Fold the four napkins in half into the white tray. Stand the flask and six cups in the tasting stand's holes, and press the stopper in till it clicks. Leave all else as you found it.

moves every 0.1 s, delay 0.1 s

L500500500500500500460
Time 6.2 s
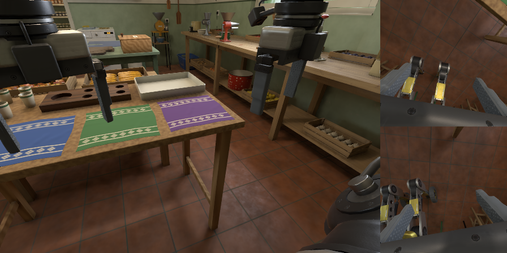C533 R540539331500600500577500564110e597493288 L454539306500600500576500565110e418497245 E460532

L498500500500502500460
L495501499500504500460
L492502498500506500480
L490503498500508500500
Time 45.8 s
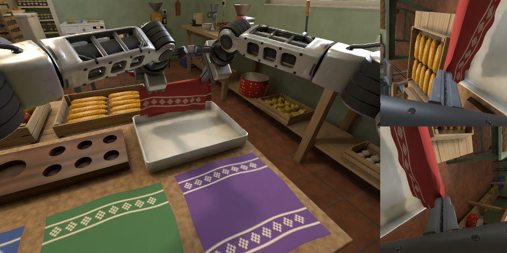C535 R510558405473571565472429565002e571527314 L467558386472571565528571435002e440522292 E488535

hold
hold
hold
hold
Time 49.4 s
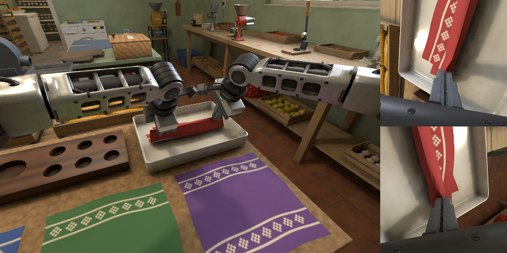C535 R521584381481587545466451581002e585532310 L477584363481587545534548419002e432529292 E488535

R505510488498500499500 L505511488497500499500
R505510488498500499500 L505510489498500499500
R504510489498500499500 L505510489498500499500
R504509490498500499500 L504509490498500499500
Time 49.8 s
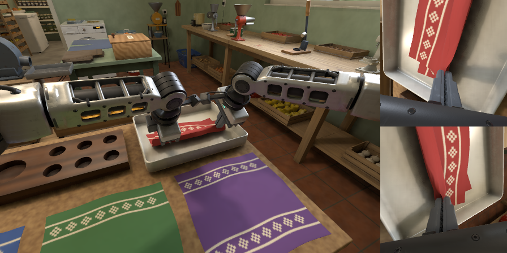C535 R523588376482589542465454582002e588534308 L479588357483589542534545418002e431531292 E488535

R504508492498500500500 L503508491
R503507493498500500500 L503506492498500500500
R502506494 L503506493
R502505494499500499500 L502505495
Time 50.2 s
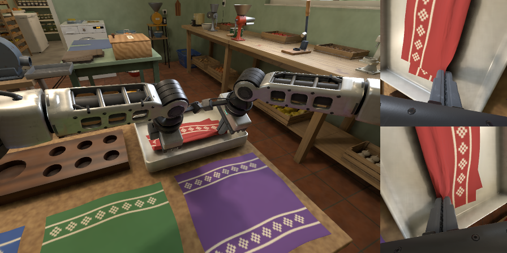C535 R524592372483590540465457583002e591535307 L480591354483590539534543416002e430533292 E488535

R502504496 L501504496499500499500
R501502498
hold
hold
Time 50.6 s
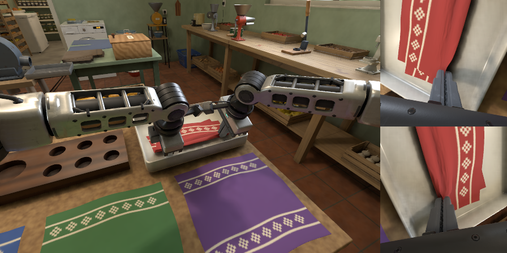C535 R525593371483590539465457583002e591535306 L481593352484591539535542416002e430534292 E488535

hold
R500501500500500500517 L500500500500500500517
hold
hold
hold
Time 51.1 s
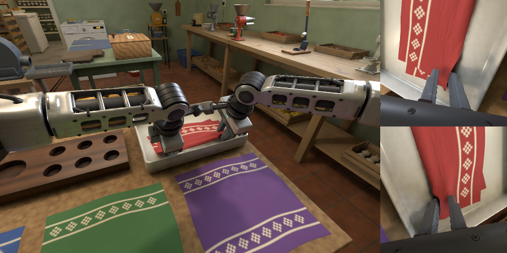C535 R525593371483590539465457583019e591535306 L481593352484591539535542416019e430534292 E488535

R500499500
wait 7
R500497499499500500500 L501497499501499501500
R501494497 L502494497
R502491496 L502491496
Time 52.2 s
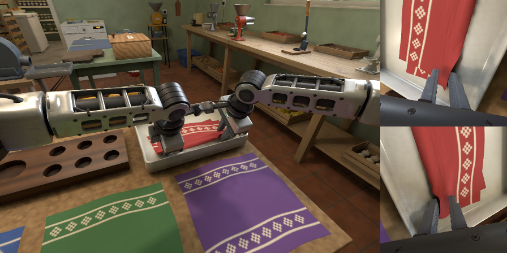C535 R525592371483591539465458584019e592535306 L481592352483590539535543417019e430533292 E488535

R503489495 L502489495
R503487494 L502488494
R502487494 L503487494
R502488494 L503487495
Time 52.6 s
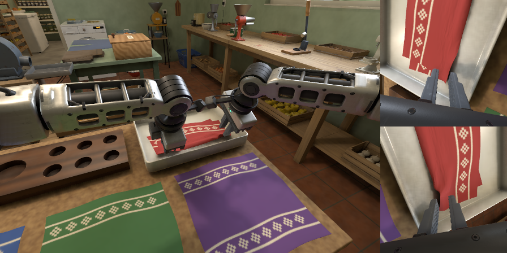C535 R526587368483591539465458584019e594533305 L482587350483590539535543417019e430531291 E488535

R502487495 L503488494
R503487495 L503488494
R503488495 L502488495e500490499
R502491495 L502490496
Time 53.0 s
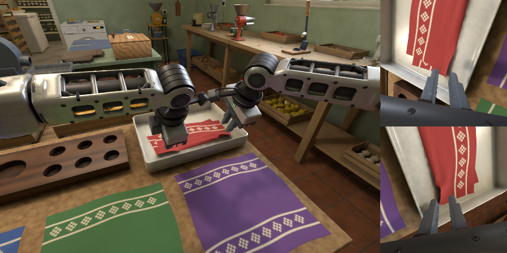C535 R527581366483591539465458584019e595531304 L483582347483590539535543417019e429528291 E488535

R501493496 L502493497
hold
R500499500 L500499499
L500500500
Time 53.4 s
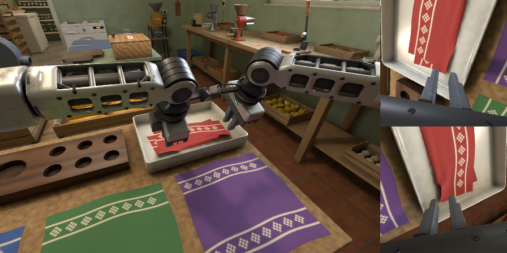C535 R528579365483591539465458584019e597530303 L484579346483590539535543417019e429526291 E488535

hold
R500500501500500500496 L500500501500500500496
R499501504 L498501504
R499502508499500501496 L496502508501500500496
R498503512 L494503513
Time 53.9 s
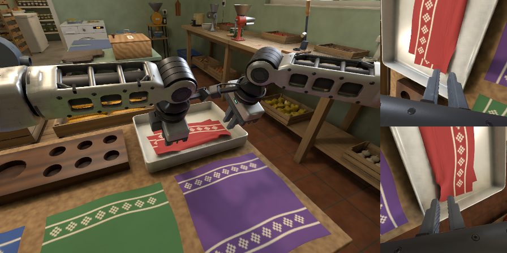C535 R527579365483591539465458584015e596530303 L484579347483590539535543417015e429526291 E488535

R497503515499500501497e492498505 L493503517501500500497
R496504518498500501500 L491504520502500501500
R497504520498500502497 L490504522502500501497
R497505520498500502500 L490505523502500501500
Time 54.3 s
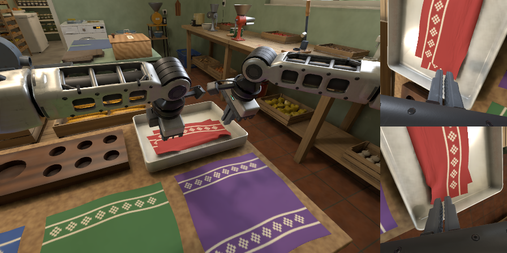C535 R526580372482591536466459585005e592530306 L481580354483590541535545418005e430527291 E488535

R497504521498500502500 L490505523
R496504521 L490504523502500501500
R496505521499500501500 L490504523
R497505521498500502500 L490504523502500500500
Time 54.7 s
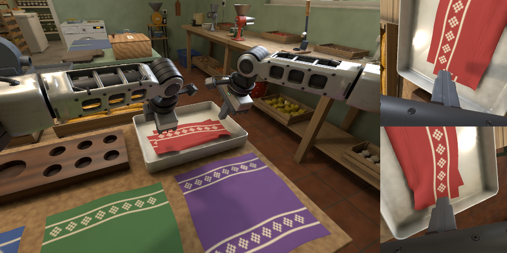C535 R525583381479592534466461586000e585532309 L476582364481588543534547419000e433530292 E488535

R497506520498500502500 L490505523502500500500
R497508518499500501500 L491508521502500501500
R498511515 L492511518
R499514511500500501500 L495513513
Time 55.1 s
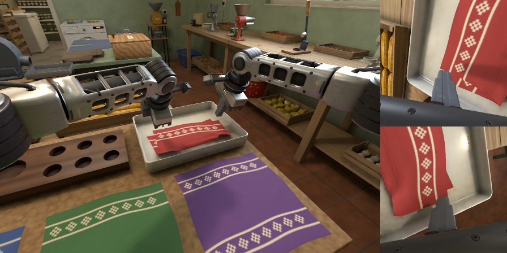C535 R523585390477592531467463587000e577535313 L472585374481587545534549420000e437533293 E488535

R499514507 L496514509501500500500
R499512504 L497514506
R500510503 L498510505
R500505502 L500505502
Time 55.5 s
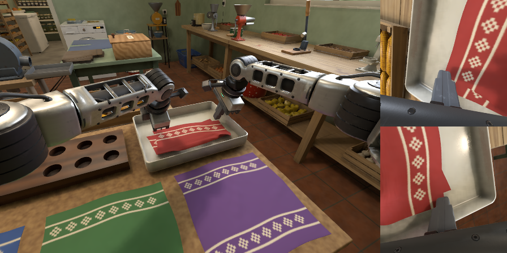C535 R523591393476592531467463587000e573538314 L470591378480587546534550420000e441537293 E488535

hold
hold
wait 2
L500501501
hold
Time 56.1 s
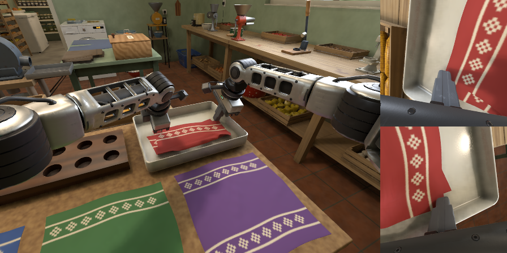C535 R523593394476592531467462587000e572539314 L470592379480587546534550420000e441538293 E488535

hold
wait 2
R500501501 L499501500
hold
R499500500
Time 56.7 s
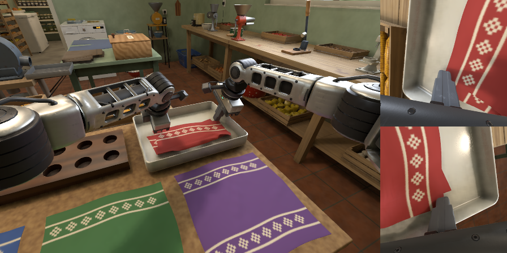C535 R523593394476592531468462587000e572539314 L469593379481587546534550420000e442538293 E488535

L500500501
R500500500 L500501501
hold
hold
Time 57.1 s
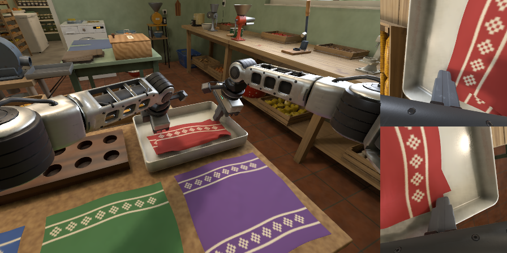C535 R523593394476592531467462587000e572539314 L469593379480587546534550420000e442538293 E488535

hold
L500501500
hold
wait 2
R500501500 L500500501
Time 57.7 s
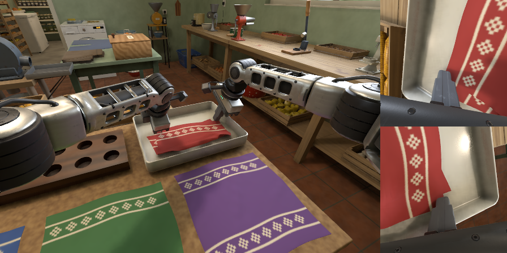C535 R523593394476592531468462587000e572539314 L469594379480587546534550420000e442539293 E488535

L500501501
R500501500 L499502501
R499501500 L499503501
R499501501
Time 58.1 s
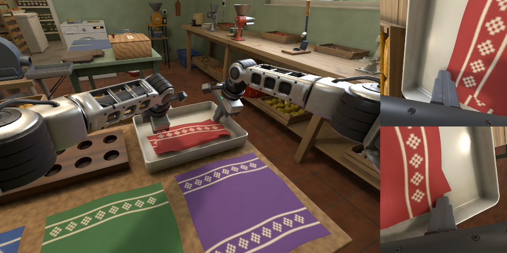C535 R523593394476592531468462587000e572539314 L469594380481587546534550420000e443539293 E488535

R500501501
R500502501
L500503501
hold
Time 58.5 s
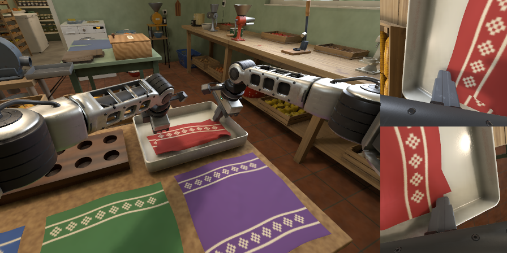C535 R522594394476592531468462587000e571539314 L469594380480586546534550420000e443539293 E488535

R500501500
hold
R500502501
hold
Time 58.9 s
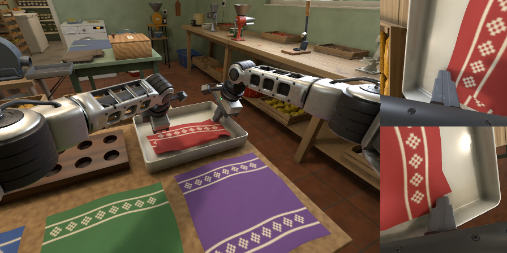C535 R522594394476592531468462587000e571539315 L469594380480586546534550421000e443539293 E488535

R499502501
hold
hold
R500503500 L500504500
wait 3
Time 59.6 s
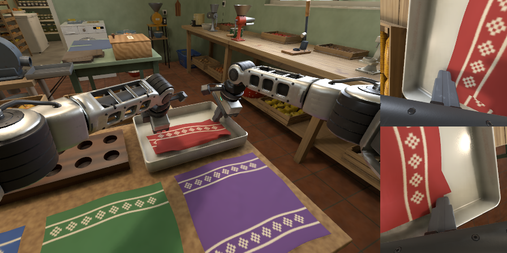C535 R522594395476592531468462587000e571540315 L469594380480586546534550421000e443539293 E488535

R499503501 L500503499
hold
R498503501 L499504498
R497503501 L498504497
R496503501 L498504496
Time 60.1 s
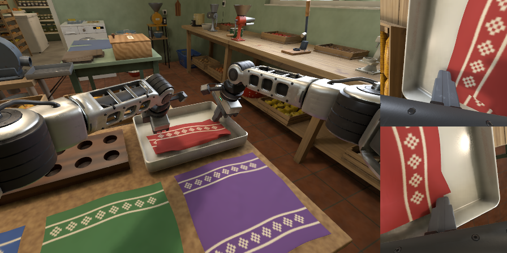C535 R522594395476592531468462587000e570540315 L469594380480586547534550421000e442539293 E488535

R496503501 L498504495
R495503501 L498505495
R495503501 L497505495
R496503501 L497505495
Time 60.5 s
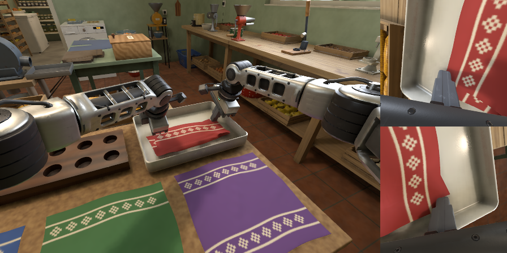C535 R520594395476592531468462587000e568540315 L468594378481586547534551421000e439539293 E488535

R496503501 L497506495
R495503501 L497506495
R495503501 L497506494
R495502501 L498506494
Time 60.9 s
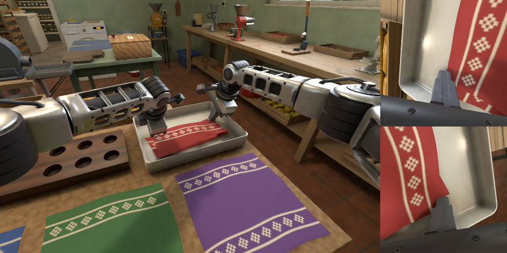C535 R518594396476592531468462587000e566540316 L467594376481586547534551421000e436539293 E488535

R496503501 L498506495
R496503501 L497506495
R496503501 L497506495
R496503501 L498506496
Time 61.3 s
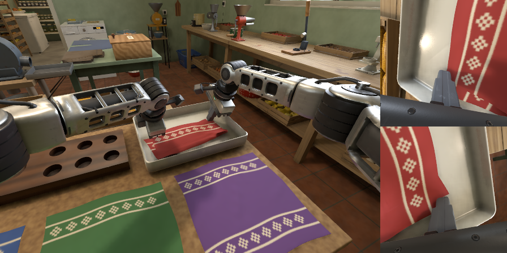C535 R517594396476592531468462587000e565540316 L467594375481586547534551421000e433538292 E488535

R497503501 L498506496
R498503501
hold
hold
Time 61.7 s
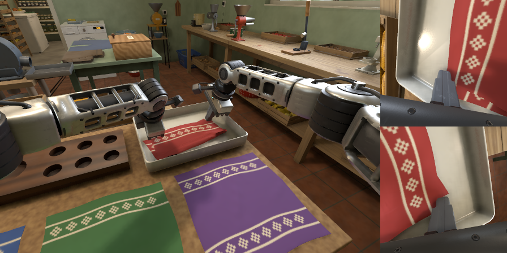C535 R516594396476592531468462587000e563540316 L466594373481586547534551421000e432538292 E488535

R500500500
R499499500
R498497501499500499500
R497494501
R495495502
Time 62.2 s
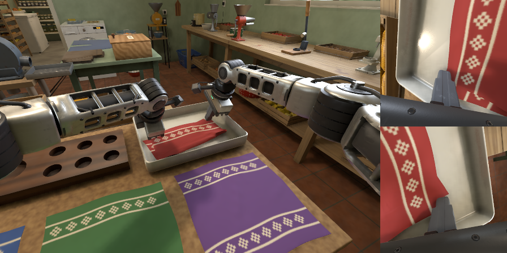C535 R515593396477592530467463587000e562539316 L466594373480586547534551421000e432538292 E488535

R495498502
R492499502
R491500502
R491501503
